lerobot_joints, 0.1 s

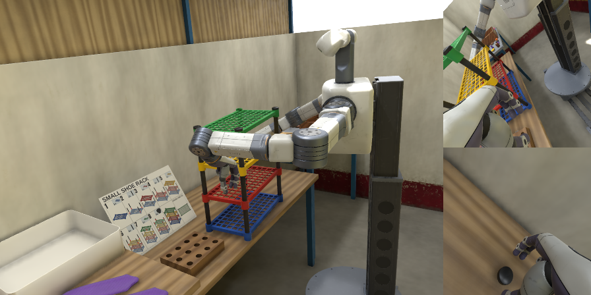R joints 57 39 -82 54 47 -34 47, 688 -371 57, 0 0 -100, 98 -19 0, 60, tips 15 9 124, 24 84 125, 7 85 125, -10 40 66, -21 39 60. L joints 85 82 -83 87 126 -96 -95, 420 449 361, 0 0 -100, 22 97 0, 34, tips 15 -22 124, 24 -71 125, 6 -71 125, -10 -41 66, -21 -39 59. Torso joints 706. Base. Camera 50 1474 848, 33 -89 -30, -94 -32 -10
{"right_j1.pos": 56.7, "right_j2.pos": 39.0, "right_j3.pos": -82.2, "right_j4.pos": 53.5, "right_j5.pos": 47.1, "right_j6.pos": -33.8, "right_j7.pos": 47.4, "right_grip.pos": 63, "right_thumb_x.pos": 14.9, "right_thumb_y.pos": 8.9, "right_thumb_z.pos": 124.5, "right_index_x.pos": 24.2, "right_index_y.pos": 83.9, "right_index_z.pos": 125.2, "right_middle_x.pos": 6.7, "right_middle_y.pos": 84.9, "right_middle_z.pos": 125.2, "right_ring_x.pos": -9.9, "right_ring_y.pos": 40.1, "right_ring_z.pos": 66.1, "right_little_x.pos": -21.1, "right_little_y.pos": 38.8, "right_little_z.pos": 59.7, "left_j1.pos": 84.9, "left_j2.pos": 81.9, "left_j3.pos": -82.7, "left_j4.pos": 87.4, "left_j5.pos": 126.2, "left_j6.pos": -96.1, "left_j7.pos": -94.9, "left_grip.pos": 36, "left_thumb_x.pos": 14.7, "left_thumb_y.pos": -22.2, "left_thumb_z.pos": 124.3, "left_index_x.pos": 23.8, "left_index_y.pos": -71.4, "left_index_z.pos": 125.4, "left_middle_x.pos": 5.9, "left_middle_y.pos": -71.3, "left_middle_z.pos": 124.9, "left_ring_x.pos": -9.6, "left_ring_y.pos": -40.5, "left_ring_z.pos": 65.9, "left_little_x.pos": -21.4, "left_little_y.pos": -39.3, "left_little_z.pos": 59.3, "t1.pos": 706.2, "forward.pos": 0.0, "left.pos": 0.0, "turn_left.pos": 0.0}

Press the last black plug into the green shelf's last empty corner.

{"right_j1.pos": 55.6, "right_j2.pos": 37.5, "right_j3.pos": -82.1, "right_j4.pos": 50.5, "right_j5.pos": 47.4, "right_j6.pos": -31.9, "right_j7.pos": 46.5, "right_grip.pos": 53, "right_thumb_x.pos": 14.9, "right_thumb_y.pos": 13.9, "right_thumb_z.pos": 124.5, "right_index_x.pos": 24.2, "right_index_y.pos": 78.9, "right_index_z.pos": 125.2, "right_middle_x.pos": 6.7, "right_middle_y.pos": 79.9, "right_middle_z.pos": 125.2, "right_ring_x.pos": -10.0, "right_ring_y.pos": 40.1, "right_ring_z.pos": 66.1, "right_little_x.pos": -20.8, "right_little_y.pos": 38.7, "right_little_z.pos": 59.7, "left_j1.pos": 84.9, "left_j2.pos": 81.9, "left_j3.pos": -82.7, "left_j4.pos": 87.3, "left_j5.pos": 126.2, "left_j6.pos": -96.1, "left_j7.pos": -94.8, "left_grip.pos": 36, "left_thumb_x.pos": 14.8, "left_thumb_y.pos": -22.3, "left_thumb_z.pos": 124.3, "left_index_x.pos": 23.8, "left_index_y.pos": -71.5, "left_index_z.pos": 125.4, "left_middle_x.pos": 5.8, "left_middle_y.pos": -71.9, "left_middle_z.pos": 125.0, "left_ring_x.pos": -9.6, "left_ring_y.pos": -40.6, "left_ring_z.pos": 65.9, "left_little_x.pos": -21.2, "left_little_y.pos": -39.4, "left_little_z.pos": 59.3, "t1.pos": 706.2, "forward.pos": 0.0, "left.pos": 0.1, "turn_left.pos": 0.0}
